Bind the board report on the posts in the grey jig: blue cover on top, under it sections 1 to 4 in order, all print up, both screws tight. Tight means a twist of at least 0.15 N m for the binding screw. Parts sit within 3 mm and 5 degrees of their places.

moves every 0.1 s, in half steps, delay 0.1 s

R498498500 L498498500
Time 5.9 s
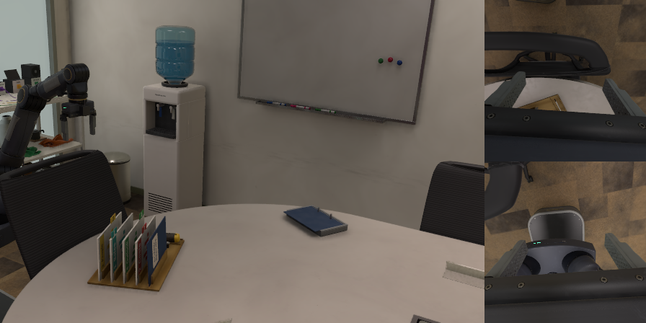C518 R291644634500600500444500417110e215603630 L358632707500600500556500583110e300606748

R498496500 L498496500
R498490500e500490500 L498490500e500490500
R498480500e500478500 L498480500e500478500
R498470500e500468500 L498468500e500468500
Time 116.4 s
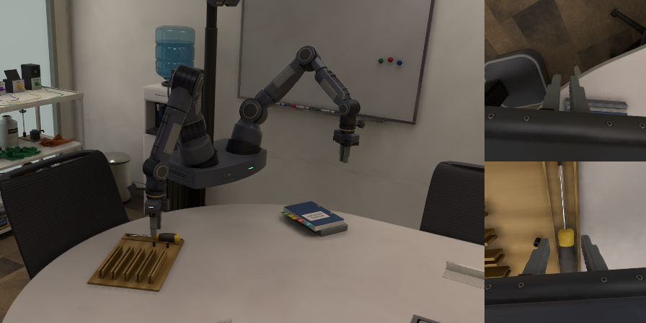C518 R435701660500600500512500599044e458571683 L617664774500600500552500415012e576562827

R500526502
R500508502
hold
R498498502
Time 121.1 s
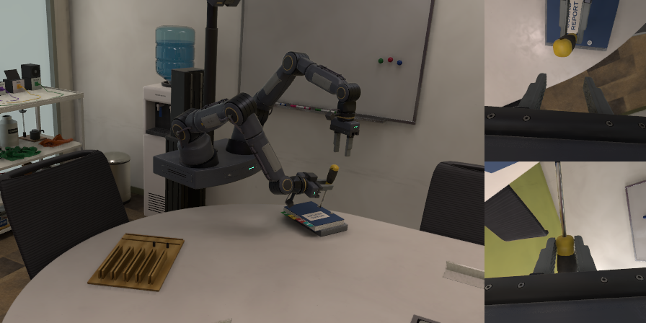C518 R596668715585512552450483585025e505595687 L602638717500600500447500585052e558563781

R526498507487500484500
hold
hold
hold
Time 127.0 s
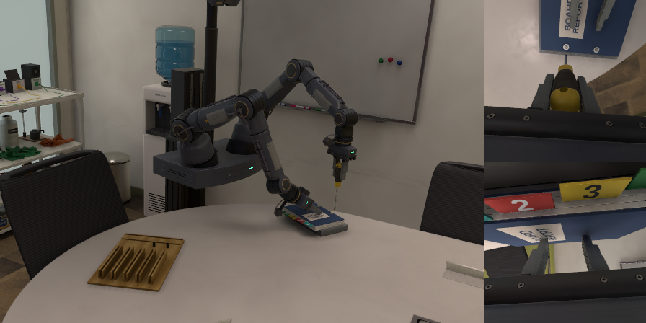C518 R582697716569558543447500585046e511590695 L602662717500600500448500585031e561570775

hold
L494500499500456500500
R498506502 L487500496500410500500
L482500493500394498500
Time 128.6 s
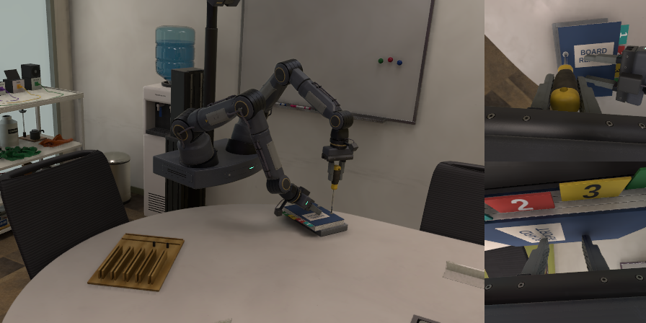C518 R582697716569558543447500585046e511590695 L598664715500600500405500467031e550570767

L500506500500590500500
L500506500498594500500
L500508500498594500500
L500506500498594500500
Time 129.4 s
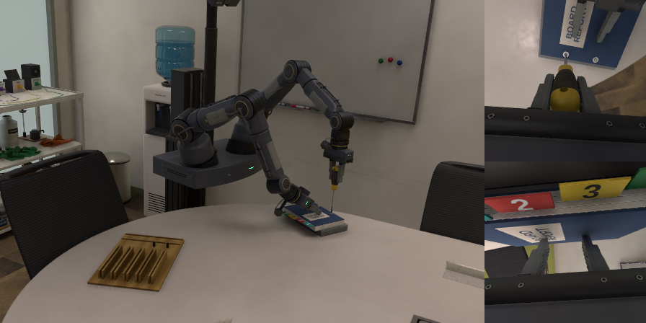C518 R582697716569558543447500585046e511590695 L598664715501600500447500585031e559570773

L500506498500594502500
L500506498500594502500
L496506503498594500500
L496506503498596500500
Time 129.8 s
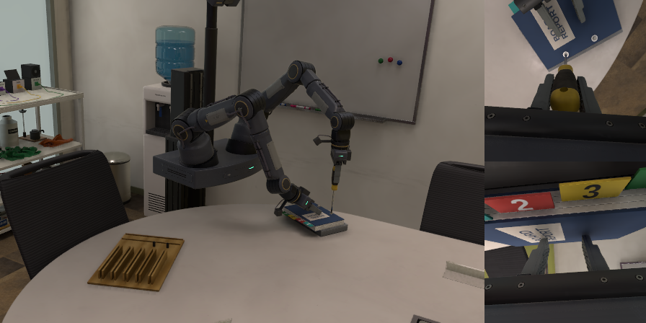C518 R582697716569558543447500585046e511590695 L598664714500600501506499600031e564572775

L496506501500594500500
L496506501500592500500
L496506501500592500500
L498506500500596502500
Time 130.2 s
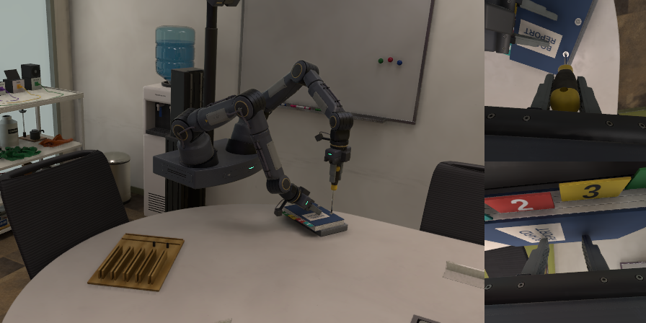C518 R582697716569558543447500585046e511590695 L598664714501600500575499567031e568572778

L498506502500594502500
L497506505498596500500
L497506505498594500500
L498506502500596500500
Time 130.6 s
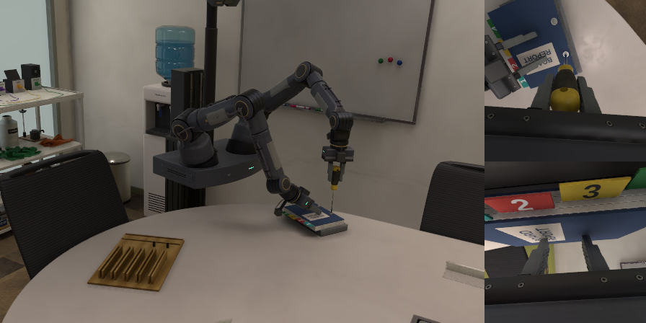C518 R582697716569558543447500585046e511590695 L598664714500600500599500512031e572574781

L499506504500596500500
L498506502500594500500
L497506505500594498500
L497506505500596498500
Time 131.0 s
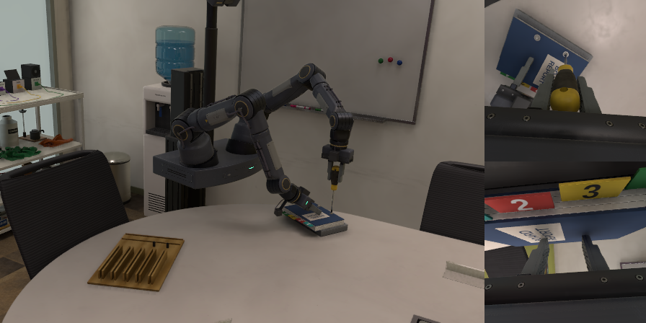C518 R582697716569558543447500585046e511590695 L597664714500600500578500438031e576576784

L499506504500594500500
L501506504500594500500
L501506504500594500500
L500506502500594500500
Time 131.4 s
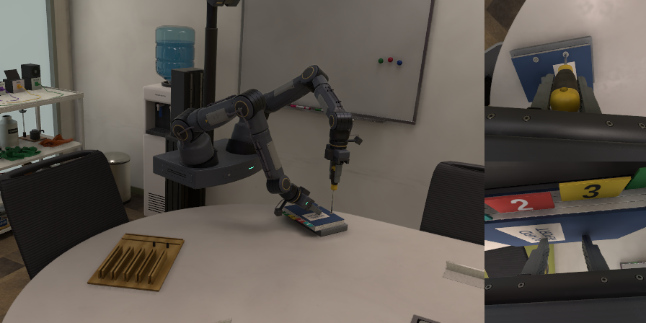C518 R582697716569558543447500585046e511590695 L597664715500600500520500402031e579578786

L500506502500594500500
L500506502500594500500
L503506504498594500500
L503506504498596500500
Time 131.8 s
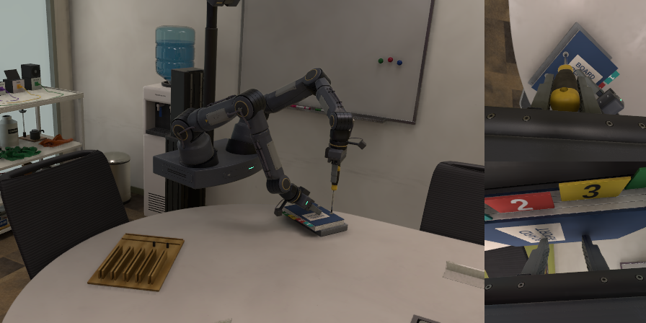C518 R582697716569558543447500585046e511590695 L598664715500600501453501412031e582581787

L499506504498594498500
L498506500500590498500
L502506500500556500500
hold
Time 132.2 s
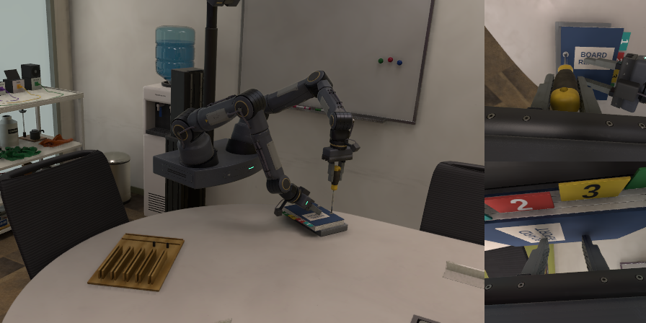C518 R582697716569558543447500585046e511590695 L598664715500600501409500458031e585584789

hold
hold
L498500500500494498500
L498494500500486498500
L496490503498484498500
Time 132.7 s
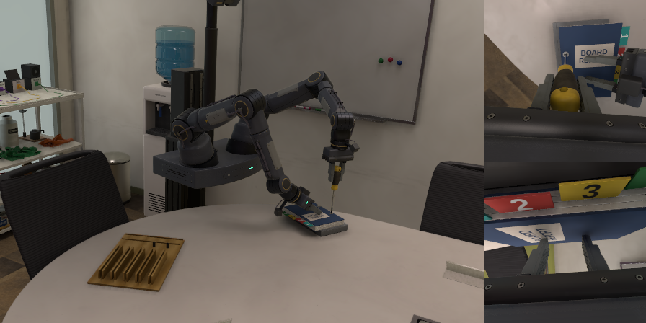C518 R582697716569558543447500585046e511590695 L598664715500600501408500460031e585585789

L496488503498480498500
L498492502500444500500
L496496501500404500500
L496498499500386500500
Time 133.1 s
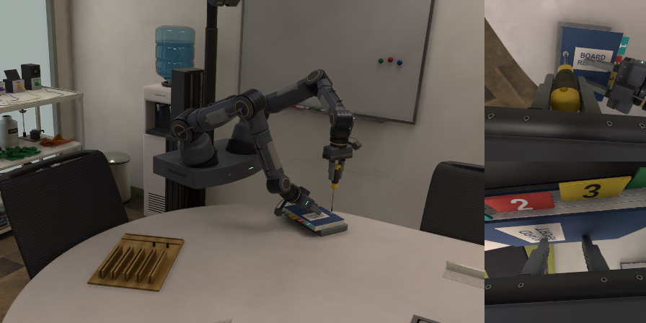C518 R582697716569558543447500585046e511590695 L598663715500600500415500447031e584582790

L496498499500382500500
L498498498500380500500
L498498500500378500500
L498498500500380500500
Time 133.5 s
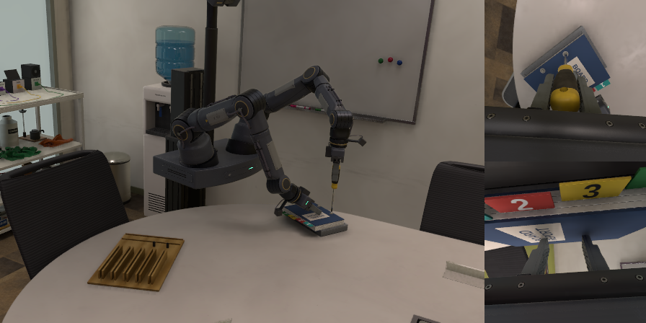C518 R582697716569558543447500585046e511590695 L597663715500600500494500400031e580578787

L498498500500380500500e483492487
L500498498500380500500
L500500498500380500500
L500498500500382500500
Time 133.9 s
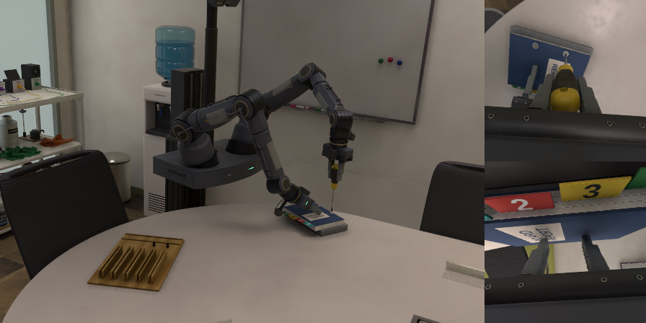C518 R582697716569558543447500585046e511590695 L597663714500600500575500433031e576576785

L500498502500378500500
L500498500500378500500
L500498500500380500500
L500498500500378500500
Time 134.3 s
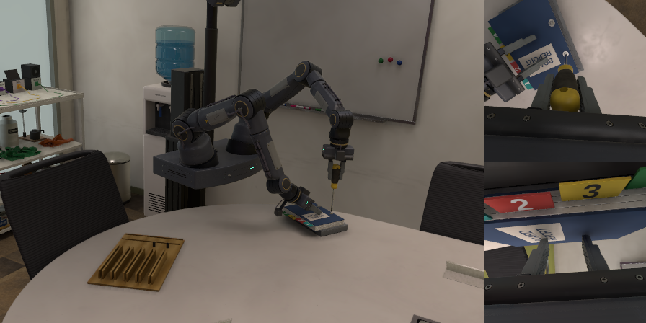C518 R582697716569558543447500585046e511590696 L598663714500600500599500515031e571573781

L502498502500378500500
L500500502500380500500
L500500502500382500500
L500498502500380500500
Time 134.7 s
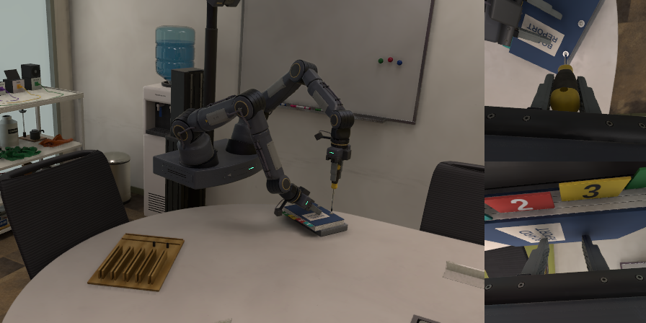C518 R582697716569558543447500585046e511590696 L598663714500600500560500580031e565571778

L500498502500380500500
L501498504500380500500
L497498505500380498500
L496498503500382498500
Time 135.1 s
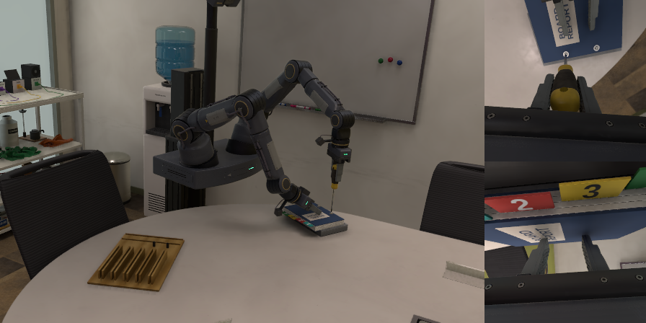C518 R582697716569558543447500585046e511590696 L598663714500600500464500593031e560570774

L498500502500380500500
L498502502500382500500
L499504504500382500500
L498508502500382500500
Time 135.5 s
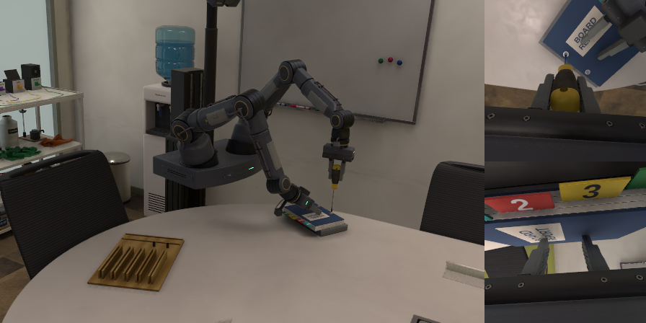C518 R582697716569558543447500585046e511590696 L598663715500600500405500531031e553570769

L498510502500388500500
L496506501500430498500
L498504502498474498500
L499504504
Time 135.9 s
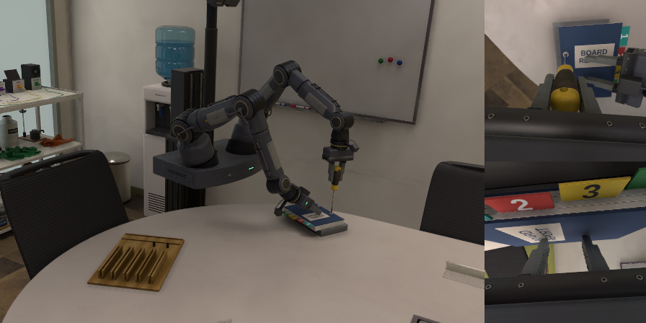C518 R582697716569558543447500585046e511590696 L598664715500600501408500461031e548572765

hold
hold
L500506500500552500500
L502506500500602500500
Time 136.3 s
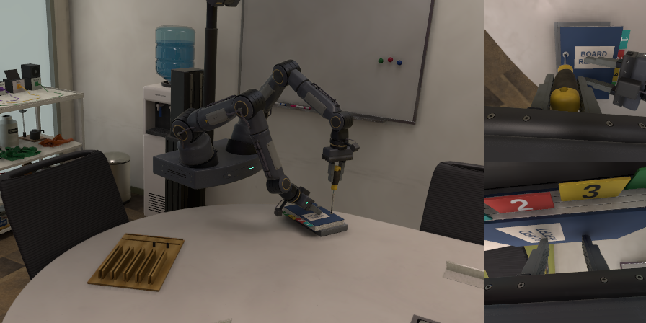C518 R582697716569558543447500585046e511590696 L598664715500600500410500456031e548571765

L502506500500622500500
L500506498500626500500
L500506498500624500500e540500525
L500506500498626500500
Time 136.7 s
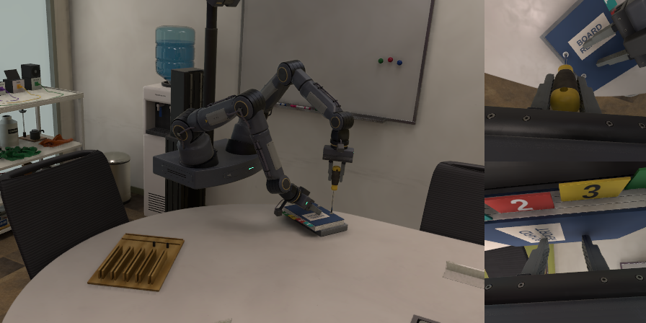C518 R582697716569558543447500585046e511590695 L598664715500600501406500534031e553571769

L500506500498624502500
L502506500498622502500
L498506500498626500500
L498506500498628500500
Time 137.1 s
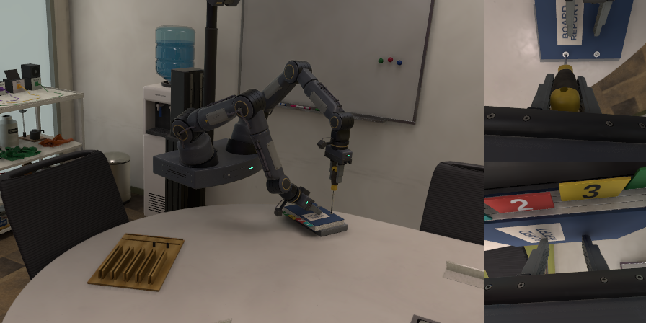C518 R582697716569558543447500585046e511590695 L598664714500600501467499594031e561571773

L496506499500624500500
L496506501500626500500
L498506500500624502500
L498506500500624502500
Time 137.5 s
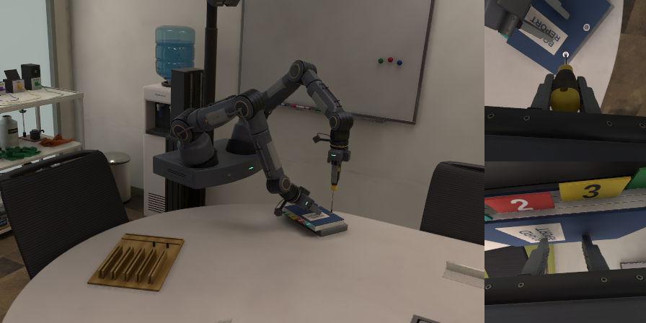C518 R582697716569558543447500585046e511590695 L598664714501600500554499584031e566572777

L496506503500626500500
L497506505498624500500
L498506502500626502500
L500506502500624502500
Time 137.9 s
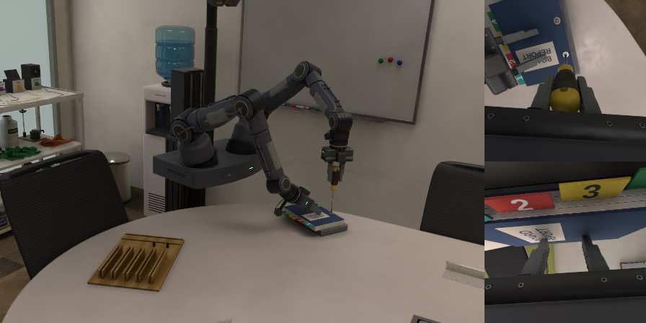C518 R582697716569558543447500585046e511590695 L597664714501600500599499510031e571574781

L496506503500624500500
L499506506498626500500
L499506506498626500500
L499506504500624500500
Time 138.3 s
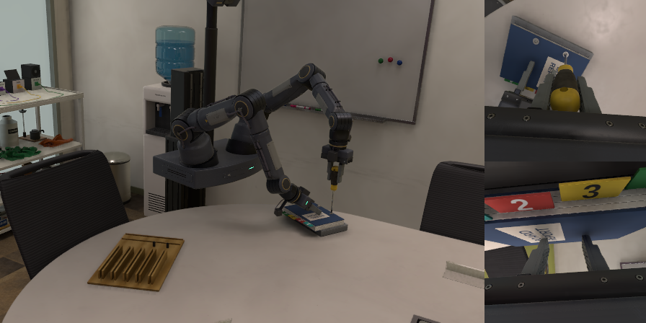C518 R582697716569558543447500585046e511590695 L597664714501600500570500428031e576577784

L501506504500626500500
L501506504500624500500
L501506504500626500500
L502506502500626500500
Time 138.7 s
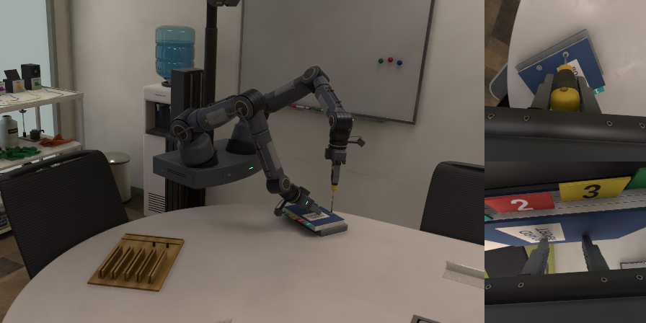C518 R582697716569558543447500585046e511590695 L597665715500600500500500400031e581580787

L502506502500624500500
L500506502500614500500e524530510
L500506500500574500500
L502506502498530502500
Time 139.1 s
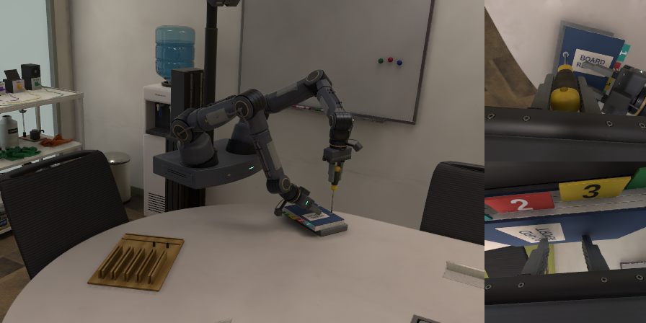C518 R582697716569558543447500585046e511590695 L597665715501600500416501445031e585584789

L503506504
hold
hold
L500500500500494500500
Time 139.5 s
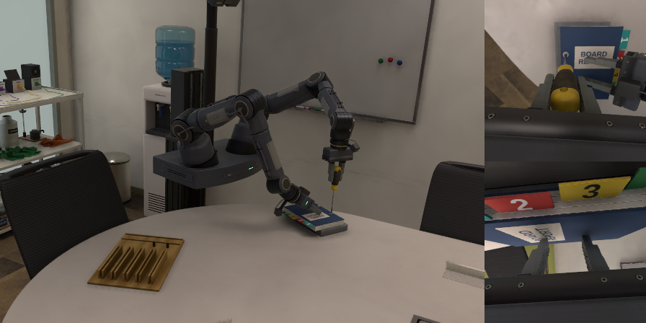C518 R582697716569558543447500585046e511590695 L598665715500600500410500456031e586585790

L500494500500488500500
L500490500500488500500
L498488500500482498500
L496492501500444498500
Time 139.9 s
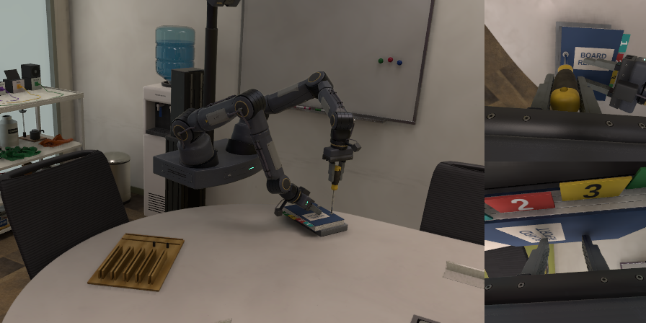C518 R583697716569558543447500585046e511590695 L598664715500600500413500451031e586585790

L498496500500404500500
L498496500500386500500
L498496500500382500500
L498498500500382500500
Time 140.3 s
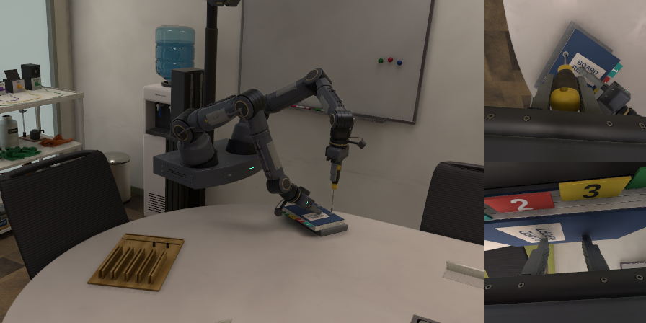C518 R582697716569558543447500585046e511590695 L598663715500600500448500415031e583581788

L498500500500382500500
L498498498500382500500
L498498498500380500500
L498498500500380500500
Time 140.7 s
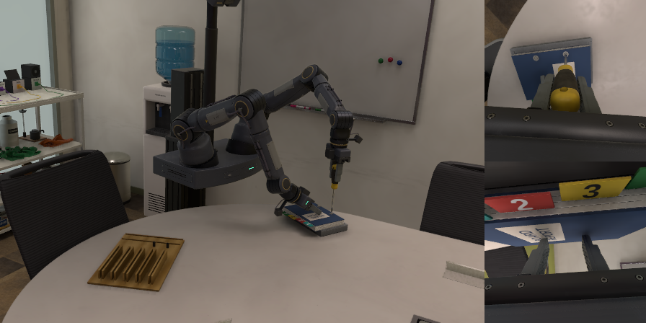C518 R582697716569558543447500585046e511590695 L598663715500600500543500410031e578577786

L498498500500380500500
L500498500500382500500
L500498500500380500500
L500498500500378500500
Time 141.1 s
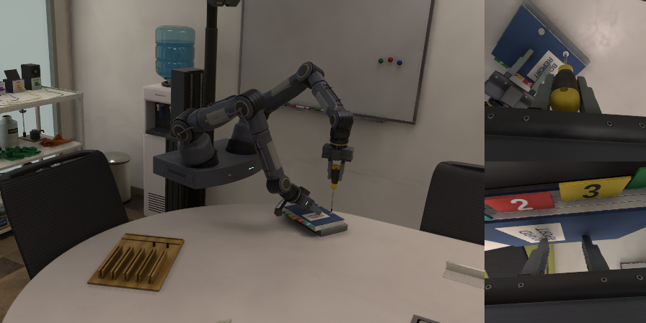C518 R582697716569558543447500585046e511590695 L598663714500600500597500475031e573574783

L500498500500380500500
L500498500500378500500
L500500502500380500500
L500498502500382500500e483498485
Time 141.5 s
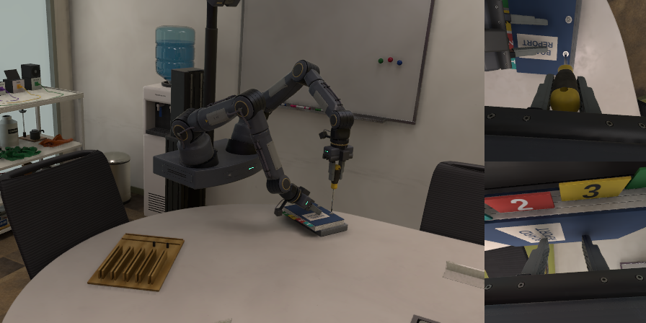C518 R582697716569558543447500585046e511590695 L598663714500600500579500561031e568572779

L500498502500378500500
L500498502500380500500
L500498502500382500500
L501500504500380500500
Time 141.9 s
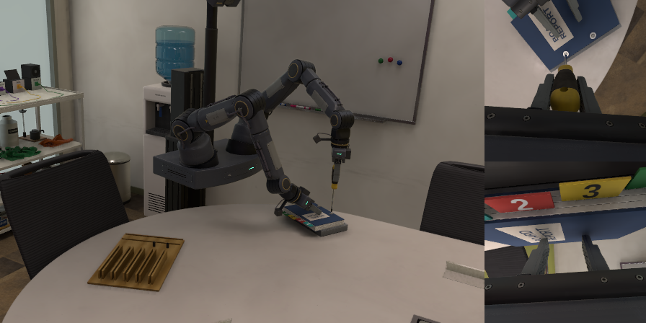C518 R582697716569558543447500585046e511590696 L598663714500600500503500600031e563571776

L498500502500378500500
L499498504500380500500
L496498503500382498500
L496502503500378498500
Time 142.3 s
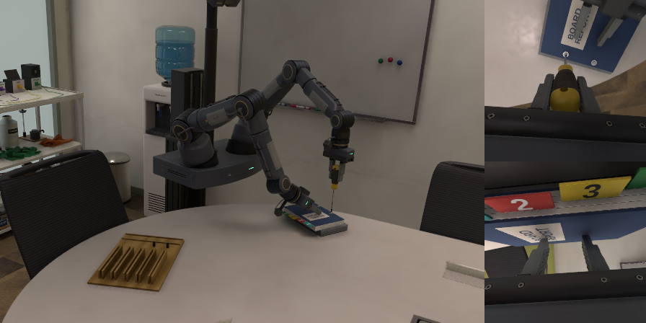C518 R582697716569558543447500585046e511590696 L598663714500600500432500573031e557570772

L498504502500380500500
L498508502500382500500
L498508502500388500500
L498506502500428500500
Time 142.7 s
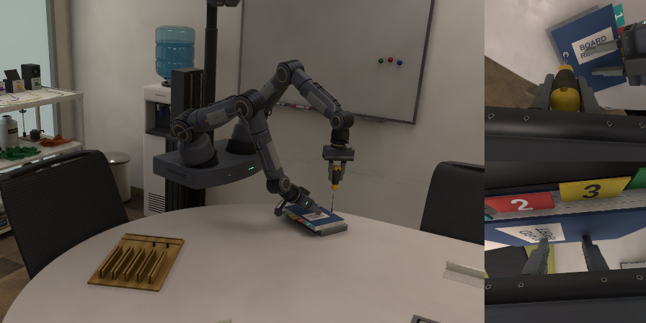C518 R582697716569558543447500585046e511590696 L598664715500600500401500483031e551571767

L496504503498472498500
hold
L498502502
L500504500500510500500
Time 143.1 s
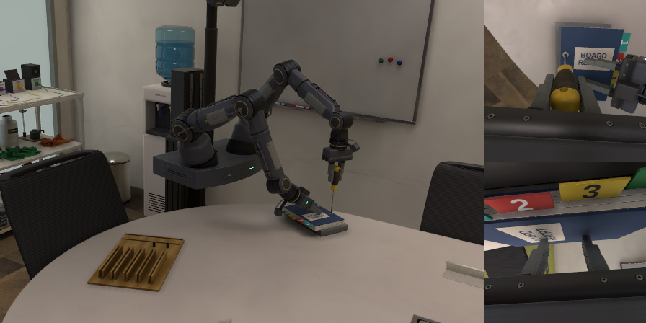C518 R582697716569558543447500585046e511590696 L598665715501600500412500452031e548571766

L500504502500550500500
L502506500500596500500
L502506500500618500500
L500506500500624500500
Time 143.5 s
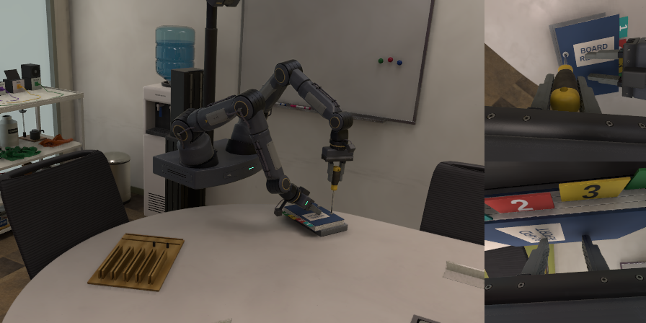C518 R582697716569558543447500585046e511590695 L598665715500600500401501485031e551571767

L500506502498624500500
L502506502498624502500
L502506498500626502500
L500506498500624500500
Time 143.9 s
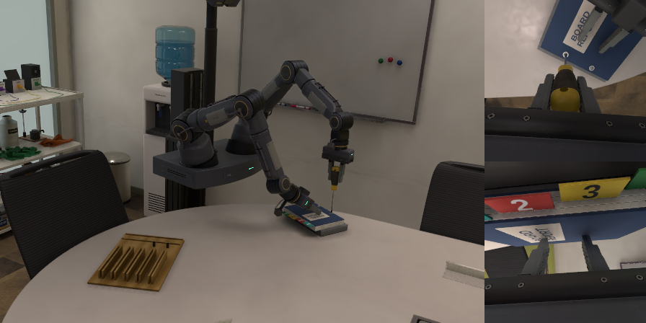C518 R582697716569558543447500585046e511591695 L598665715501600500419500559031e557570772

L498506500498626500500
L498506500498624500500
L498506502498626500500
L496506501500626500500
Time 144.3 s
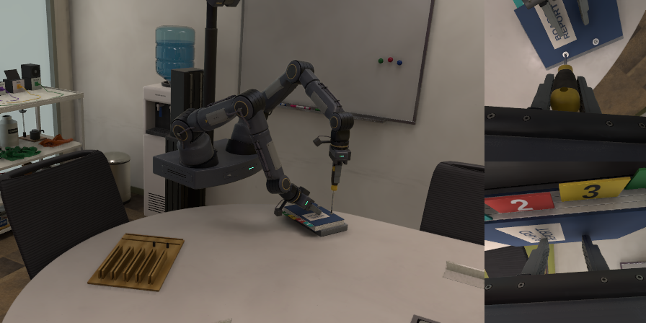C518 R582697716569558543447500585046e511591695 L598665714500600500507500600031e563571775

L496506501500624500500
L498506500500624502500
L498506500500624502500
L496506503500624500500
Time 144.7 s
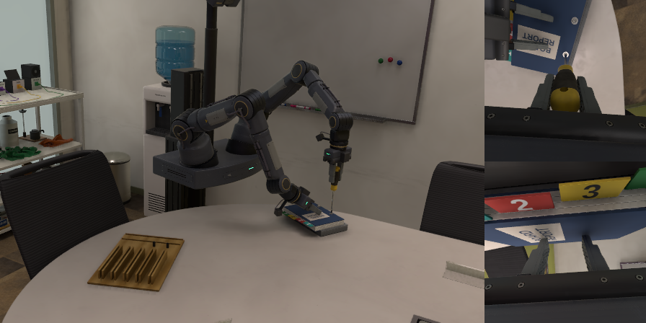C518 R582697716569558543447500585046e511590695 L598665714500600500582499557031e569573779

L496506503500624500500
L498506502500628502500
L498506502500628502500e534522520
L497506507498622500500
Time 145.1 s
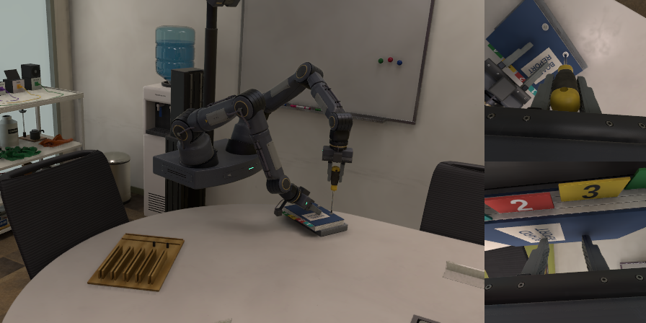C518 R582697716569558543447500585046e511590695 L597665714501600501599500483031e574575782

L499506506498592500500
L498506502500562500500
L498506502500546500500
L498506502500546500500
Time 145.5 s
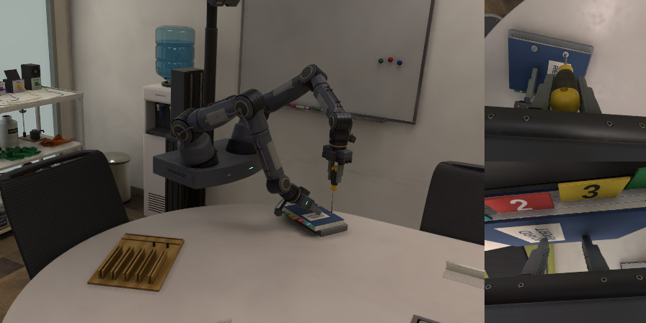C518 R582697717569558543447500585046e511590695 L597665714500600500558500419031e578578785

L502506502500546502500
L502506502500544502500
L498506502500544500500
L496506503500544498500
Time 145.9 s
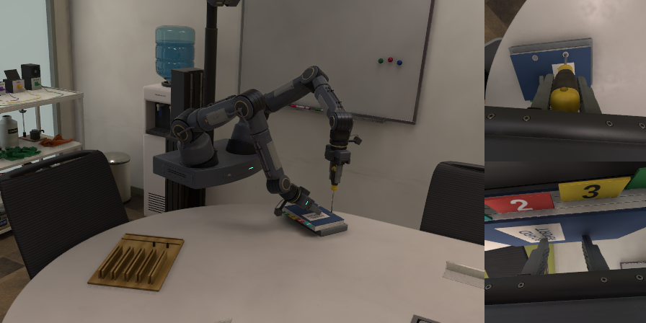C518 R582697716569558543447500585046e511590695 L597665714500600500532501405031e580579786

L500506502500544500500
L501506504498544500500
L501506504498546500500
L500506502500546500500
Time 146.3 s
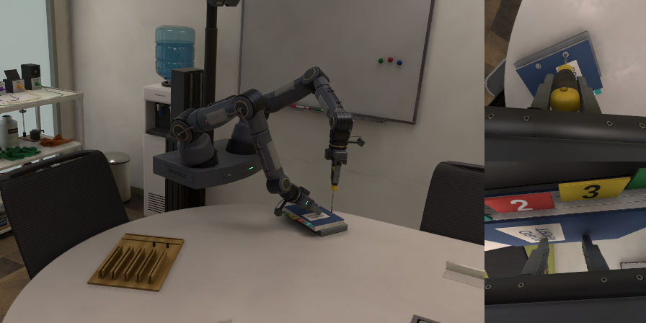C518 R582697716569558543447500585046e511590695 L597665715500600500503500400031e581580787

L500506502500544500500
L500506502500544500500
L500506502500544500500
L500506502500546500500
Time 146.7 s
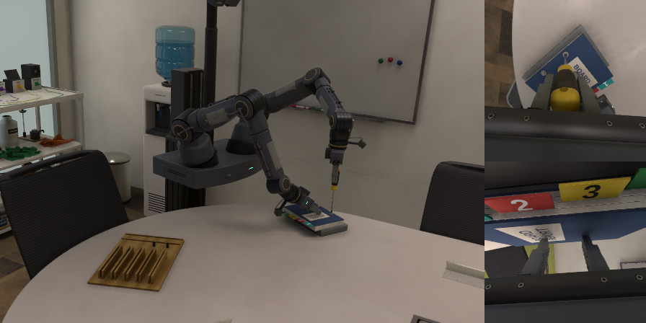C518 R582697716569558543448500585046e511590695 L597665715500600500473500404031e582581788

L500506502500546500500
L500506502500544500500
L500506502500544500500
L501506504498546500500
